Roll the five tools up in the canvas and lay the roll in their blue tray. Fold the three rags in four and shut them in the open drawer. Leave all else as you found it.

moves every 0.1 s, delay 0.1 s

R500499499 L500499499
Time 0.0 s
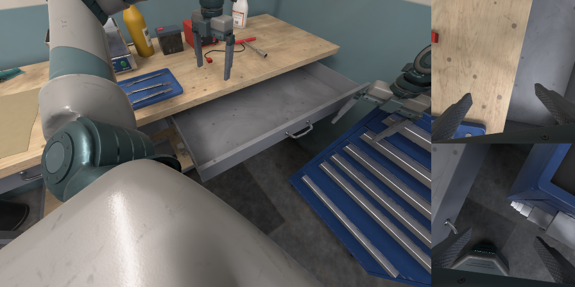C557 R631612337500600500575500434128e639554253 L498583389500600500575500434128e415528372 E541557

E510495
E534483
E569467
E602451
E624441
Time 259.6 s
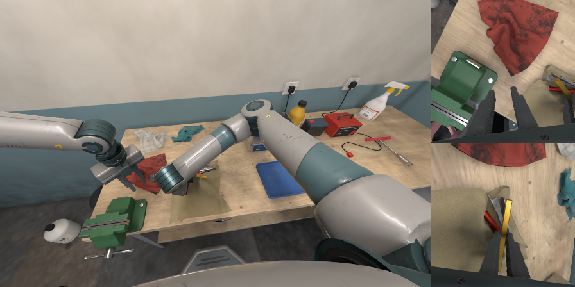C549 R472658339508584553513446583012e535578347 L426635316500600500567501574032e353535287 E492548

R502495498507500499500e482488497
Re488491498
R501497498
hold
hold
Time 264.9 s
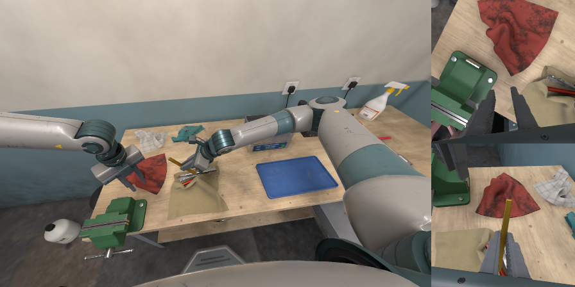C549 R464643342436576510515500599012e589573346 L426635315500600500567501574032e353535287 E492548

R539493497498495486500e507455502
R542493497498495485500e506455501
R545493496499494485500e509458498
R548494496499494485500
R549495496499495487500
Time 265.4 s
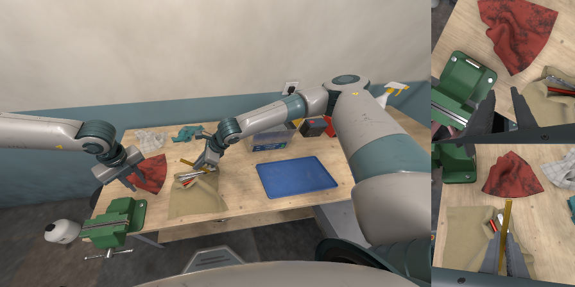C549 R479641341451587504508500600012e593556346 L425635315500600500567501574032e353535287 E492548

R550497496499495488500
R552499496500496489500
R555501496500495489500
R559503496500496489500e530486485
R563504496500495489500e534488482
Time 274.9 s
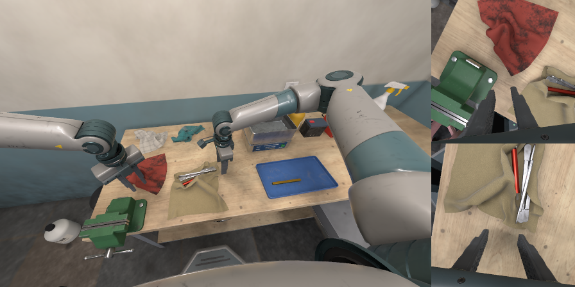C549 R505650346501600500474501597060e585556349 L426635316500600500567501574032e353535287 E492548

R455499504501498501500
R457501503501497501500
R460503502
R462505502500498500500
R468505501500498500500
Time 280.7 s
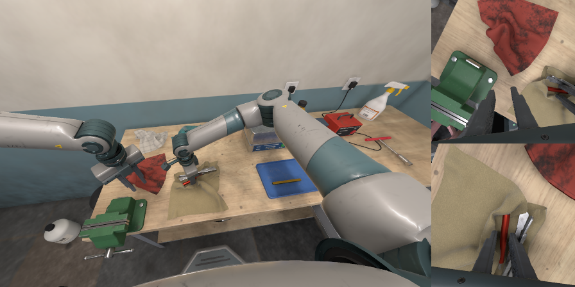C549 R471670338501600500454500589025e548571350 L426635316500600500567500574032e353535287 E492548

hold
hold
hold
hold
hold
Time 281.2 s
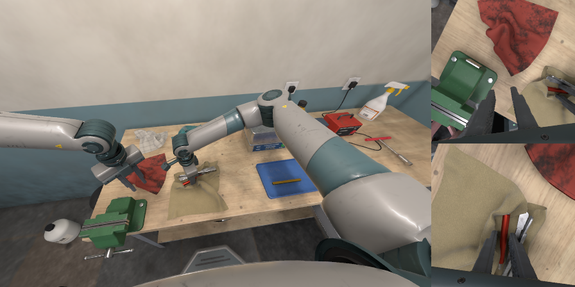C549 R471669338501600500454500589025e548571350 L426635316500600500567501574032e353535287 E492548

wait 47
R500498498
R498497496
R496497495
R495497495
R495498495
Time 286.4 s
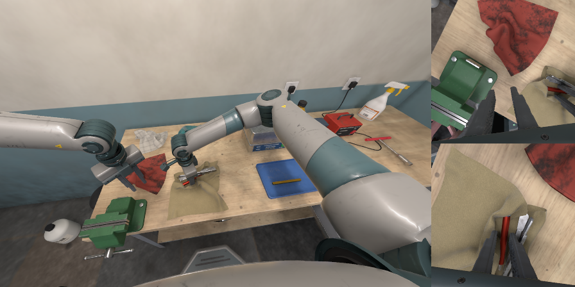C549 R470669338501600500454500589025e548570350 L426635316500600500567501574032e353535287 E492548

R495499495
R495500495
R495500496
R496500497
R498501498
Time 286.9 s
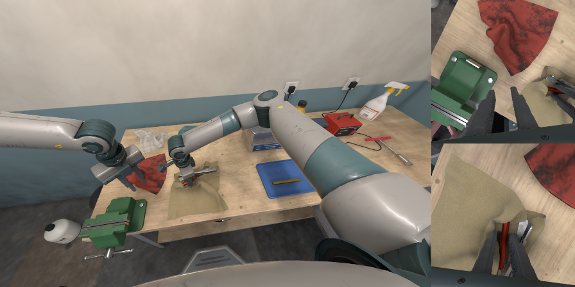C549 R467669336501600500454500589025e545571350 L426635316500600500567501574032e353535287 E492548

R499502498
R500504499
R501504499
R501499499
hold
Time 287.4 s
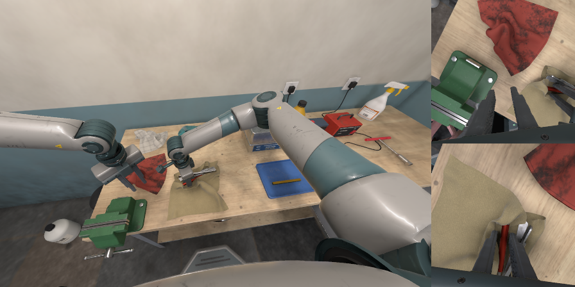C549 R466670336501600500454500589025e544572350 L426635316500600500567500574032e353535288 E492548

hold
hold
hold
hold
R501499500500500501494
hold
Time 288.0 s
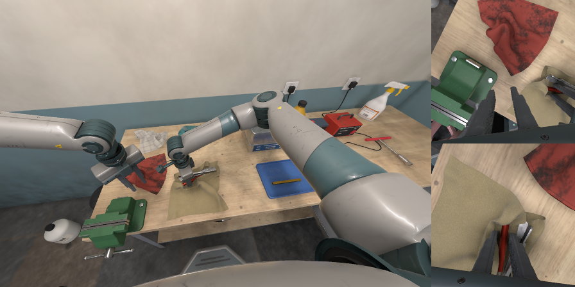C549 R466670336501600500454500589025e544572350 L426635316500600500567501574032e353535287 E492548

R500499501500500500494
hold
R501499499500500500495
R501499499
hold
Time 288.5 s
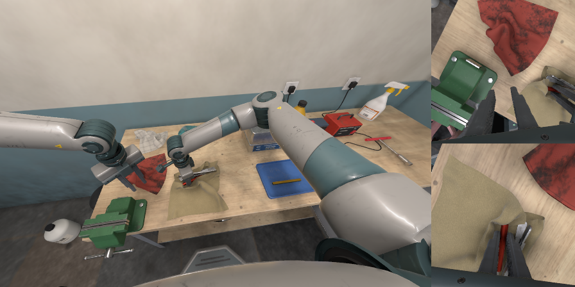C549 R466670336500600500454500589014e544572350 L426635316500600500567500574032e353535287 E492548

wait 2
R501498499501500499500
R501497499501501498500
R501495499502501497500
R502493498503501496500
R502492498503501495500
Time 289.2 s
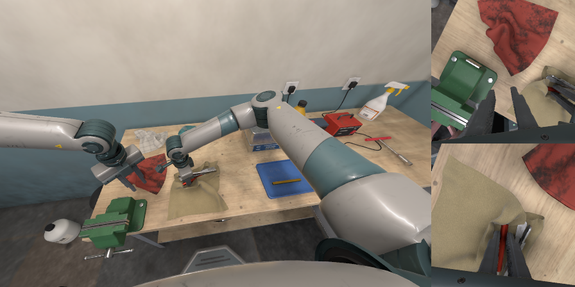C549 R466669336502600501455500589014e543571349 L426635316500600500567501574032e353535287 E492548

R502492498503502494500
R502492499503502493500
R502491499503502493500
R502491499504501494500
R502491499503501494500
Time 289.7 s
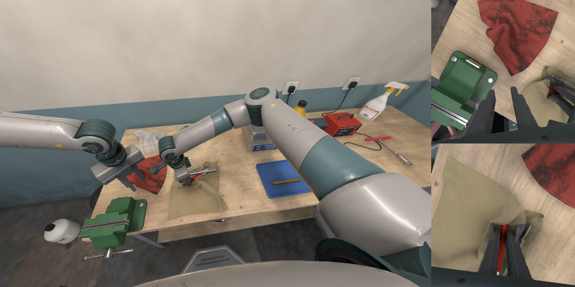C549 R467666336511599505457500590014e537568349 L426635316500600500567501574032e353535287 E492548

R503492499503501494500
R503492499503502493500
R504492499503501493500
R504491499504501493500
R504492499503501494500
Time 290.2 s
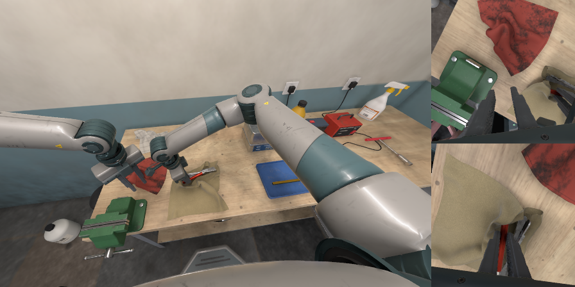C549 R467663336520598509458500591014e531565348 L426635316500600500567501574032e353535287 E492548

hold
hold
hold
hold
hold
R502498499
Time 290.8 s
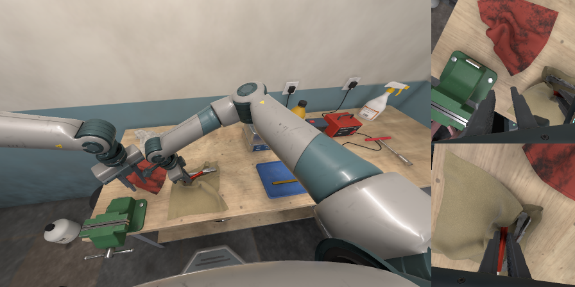C549 R468661336525596511459500591014e528563347 L426635316500600500567501574032e353535287 E492548

R504497499501501500500
R506496499
R507495499500502499500
R507495500500502499500
R507495500500503499500
R508495500
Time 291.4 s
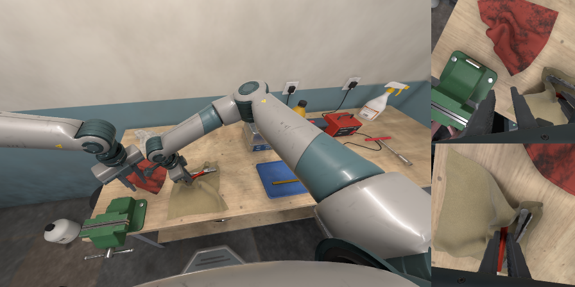C549 R470660336526596511461500592014e529563347 L426635316500600500567500574032e353535287 E492548

R508495499500502499500
R508494499500502499500
R508495498
R508495499500502500500
R508495498
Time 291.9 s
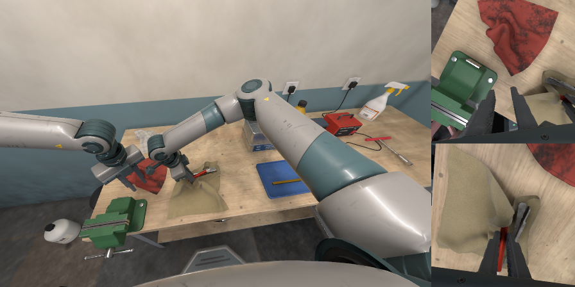C549 R473658336527596511464500593014e531561348 L426635316500600500567500574032e354535287 E492548

R508495499500502500500
R508495499
R508495499
R507494499
R507494499
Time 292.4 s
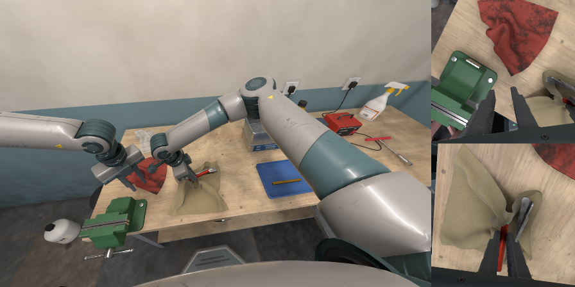C549 R475657336527596510466500594014e533560349 L426635316500600500567500574032e353535287 E492548

R507494499
R508495499
R508495499
R508494499e504495501
R507494499e503492501
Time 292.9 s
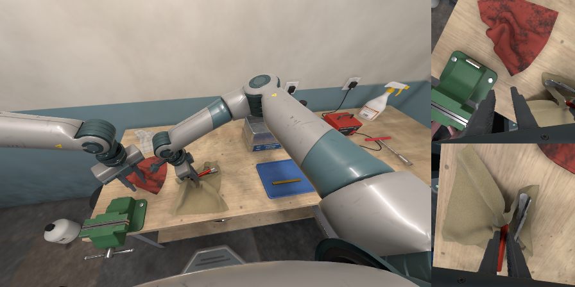C549 R478655336527596510466500594014e536559349 L426635316500600500567500574032e353535287 E492548

R507494499e504495501
R507495499e504496501
R507495499
R507495499
R506495499
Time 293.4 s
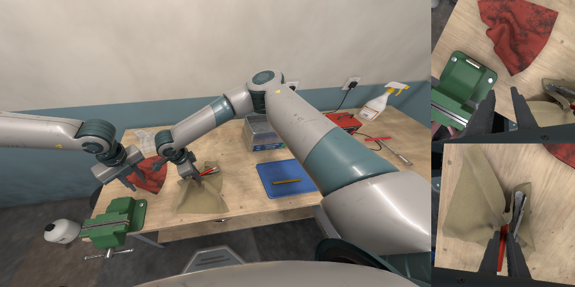C549 R480653336527596510466500594014e538556350 L426635316500600500567500574032e353535287 E492548

R505495499
hold
hold
hold
hold
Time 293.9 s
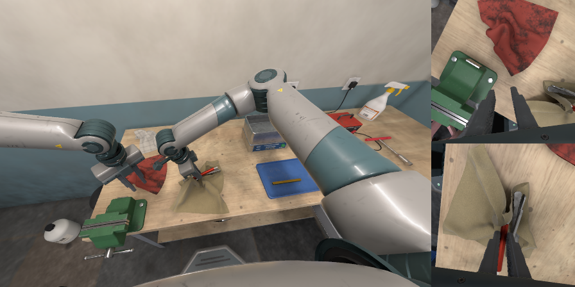C549 R482652336527596510466500594014e539555350 L426635316500600500567500574032e353535287 E492548

hold
hold
hold
hold
hold
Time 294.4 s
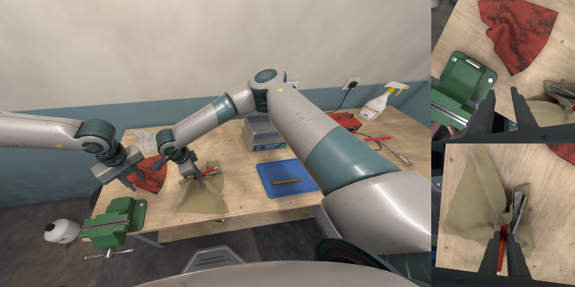C549 R482652336527596510466500594014e539555350 L426635316500600500567500574032e353535287 E492548

hold
hold
hold
hold
hold
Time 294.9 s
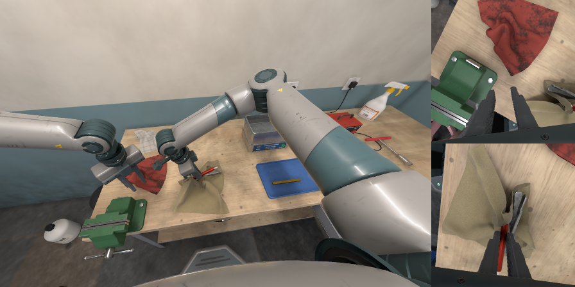C549 R482652336527596510466500594014e539555350 L426635316500600500567501574032e353535287 E492548

hold
hold
hold
hold
hold
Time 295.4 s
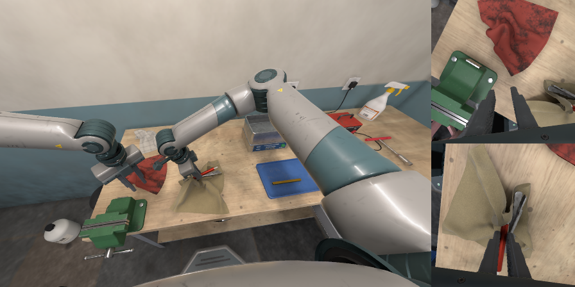C549 R482652336527596510466500594014e539555350 L426635316500600500567501574032e353535287 E492548

hold
hold
hold
hold
hold
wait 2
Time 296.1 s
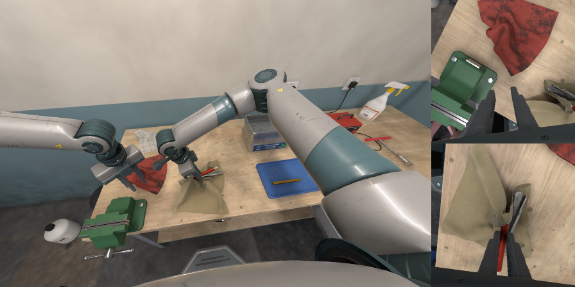C549 R482652336527596510466500594014e539555350 L426635316500600500567501574032e353535287 E492548

hold
hold
hold
hold
hold
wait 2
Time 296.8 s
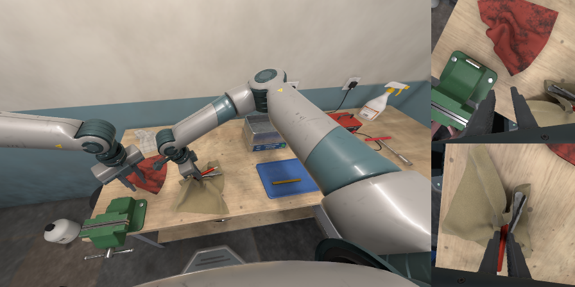C549 R482652336527596510466500594014e539555350 L426635316500600500567501574032e353535287 E492548

hold
hold
hold
hold
hold
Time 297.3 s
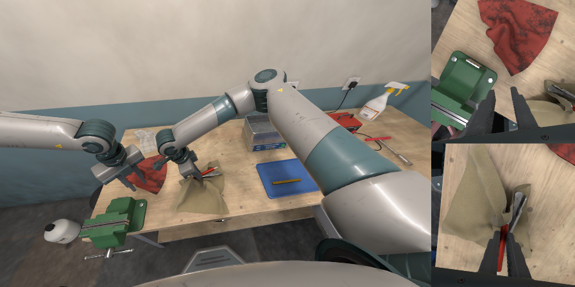C549 R482652336527596510466500594014e539555350 L426635316500600500567501574032e353535287 E492548

hold
R501499499500500502500
R500500499499501506500
R499502499497501509500
R498503499496502512500
R498503499495502514500
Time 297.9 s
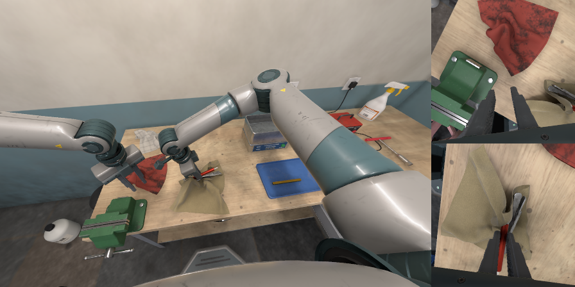C549 R481652336524597509466499594014e542556351 L426635316500600500567500574032e354535287 E492548

R497503498495502516500
R497504498494502516500
R497504498494502517500
R497504499495502516500
R498504498495502516500
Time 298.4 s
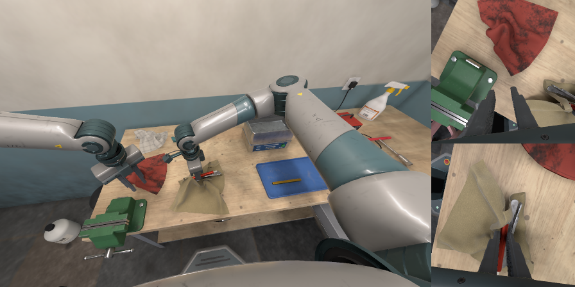C549 R480654335505600502469500595014e557561352 L426635316500600500567500574032e353535287 E492548

R498503499495502516500
R499503498495502516500
R499503499496502517500
R499503499496503517500
R499503499496503517500
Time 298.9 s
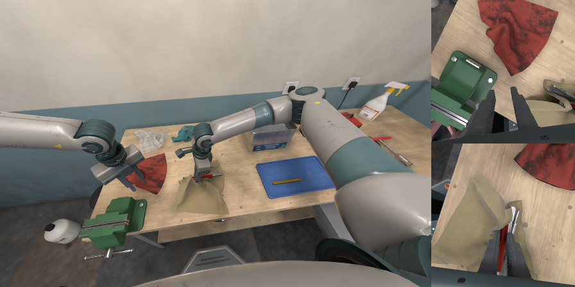C549 R478656335480598494472500596014e574569350 L426635315500600500567500574032e353535287 E492548

R500503499495503517500
R500503499496503516500e536520487
R500502499496503515500
R500502499497502513500
R500501499497502511500
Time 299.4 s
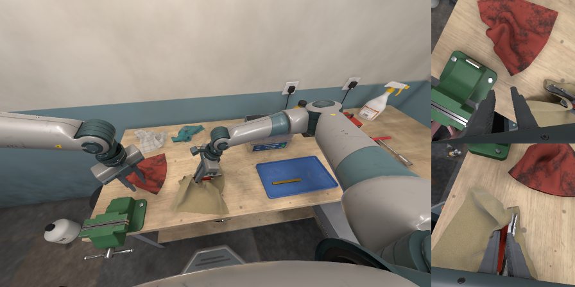C549 R477658335457590490476500597014e589578345 L425635316500600500567500574032e353535287 E492548

R500500499
hold
hold
hold
hold
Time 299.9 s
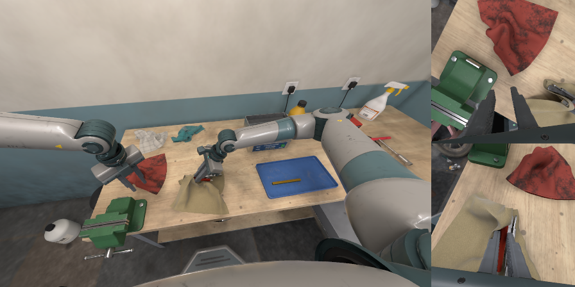C549 R477659335449585488477500597014e594581342 L425635316500600500567501574032e353535287 E492548

hold
R501500499500500501500
hold
R501500499
R501499499500500500504
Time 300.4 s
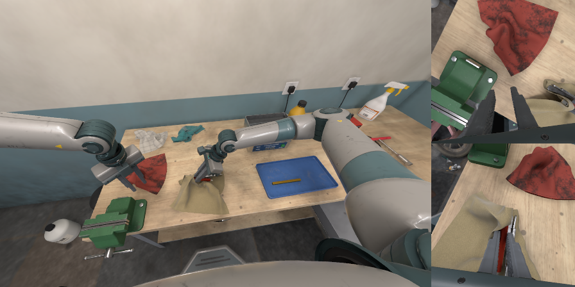C549 R477659335449585488477500597014e594582342 L425635316500600500567501574032e353535287 E492548

hold
hold
hold
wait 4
R500499499500500501500
hold
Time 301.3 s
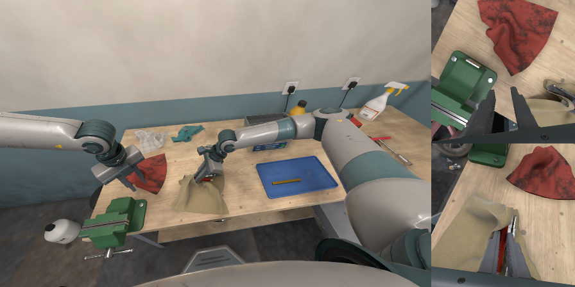C549 R477659335449585488477500597014e594581342 L425635316500600500567501574032e353535287 E492548

R501499498501500499500
R501500496501501496500
R502501494502502491500
R502502493502502487500
R502501492503502485500
R502502492504503483500
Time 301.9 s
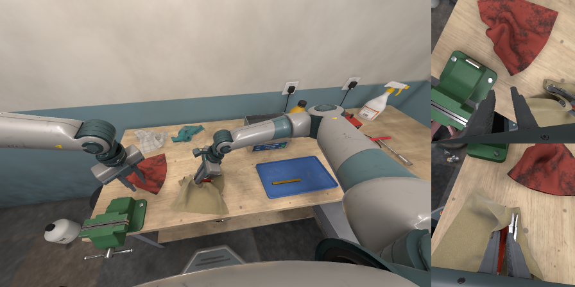C549 R477659334455589490479500598014e590580344 L425635316500600500567501574032e353535287 E492548

R503502492504503483500
R503504492504503484500
R503504493503502485500
R503506493503502485500e460491507
R504508493502502485500e461491506
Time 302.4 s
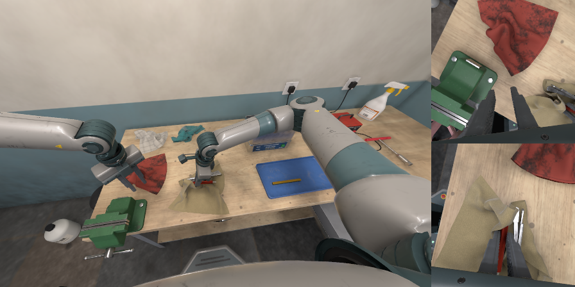C549 R478661331479598497483500599014e575575349 L426635316500600500567501574032e353535287 E492548

R504509493502502486500
R504509493502502487500
R503507495502501489500
R502505496502501492500
hold
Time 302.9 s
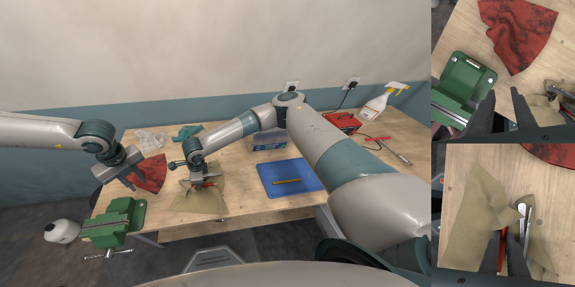C549 R479665329497600500485500599014e561573350 L426635316500600500567501574032e353535287 E492548

R502501498
hold
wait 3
R501501499
R501502499
R501504499
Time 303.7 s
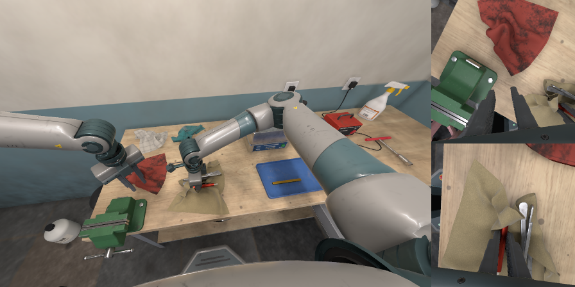C549 R480665328500600500486500599014e558573350 L426635316500600500567500574032e353535287 E492548

R501505499
R501506499
R501506499
R501506499
R501505499
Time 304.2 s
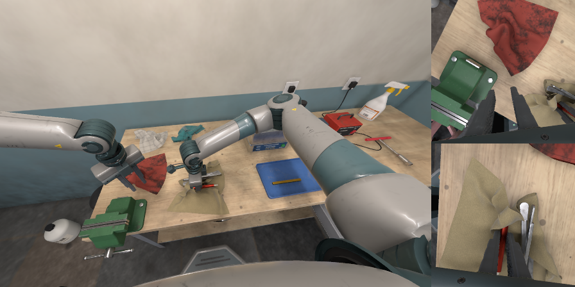C549 R480668328500600500486500599014e557574350 L426635316500600500567501574032e353535287 E492548

R501505499
R501504499
R501499499
hold
hold
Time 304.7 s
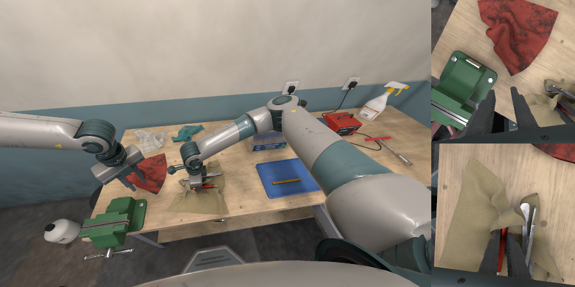C549 R479669328499600500486500599014e557575350 L426635316500600500567500574032e353535287 E492548

hold
hold
hold
R501498500500500500510
hold
R501498500
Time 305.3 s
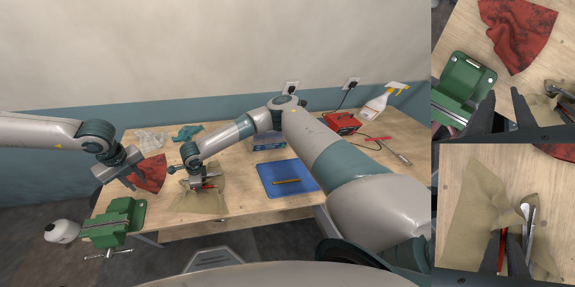C549 R480669328500600500486500599016e557575350 L426635316500600500567500574032e353535287 E492548

R501499499500500500497
hold
hold
hold
hold
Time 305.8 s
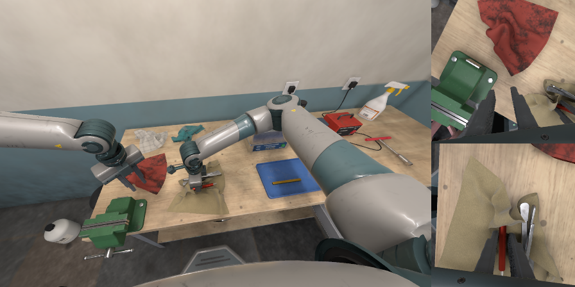C549 R480669328500600500486500599021e557575350 L426635316500600500567501574032e353535287 E492548

hold
R503495499500500500503
R505490500
R507486500
R508486500
R511490500
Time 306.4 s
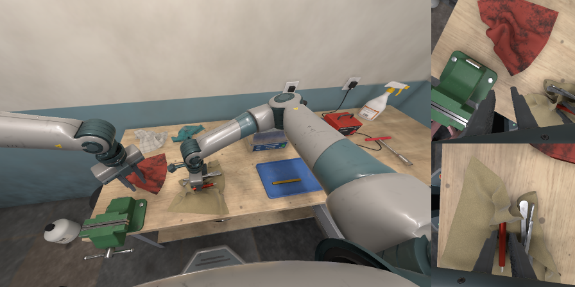C549 R481666328500600500486500599024e558573350 L426635316500600500567500574032e353535287 E492548

R514495501
R518498502
R521499502
R524499503
R524499502
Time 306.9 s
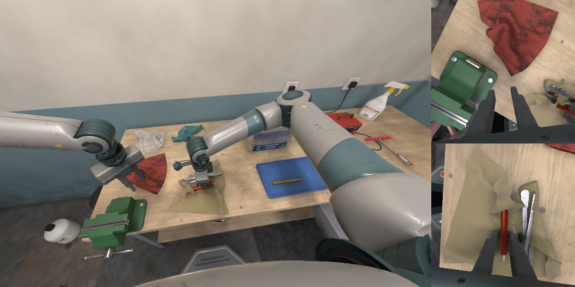C549 R487664329500600500486500599024e564572350 L426635316500600500567500574032e353535287 E492548

R522499502
R518499501
hold
R506500500
hold
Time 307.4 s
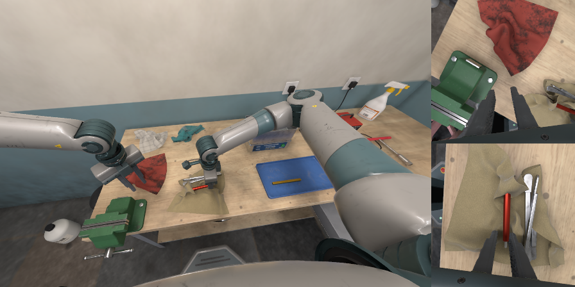C549 R494664330500600500486500599024e572571350 L425635316500600500567501574032e353535287 E492548

hold
hold
R501500501500496500500
R501502502500493500500
R501503504500490500500
R502503504500490500500
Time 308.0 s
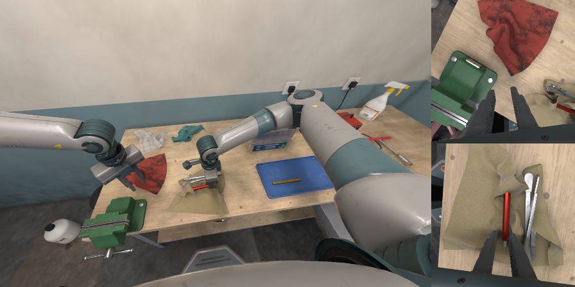C549 R494664331500600500482500598024e573571350 L425635316500600500567501574032e353535287 E492548

R502502503500492500500
hold
hold
hold
hold
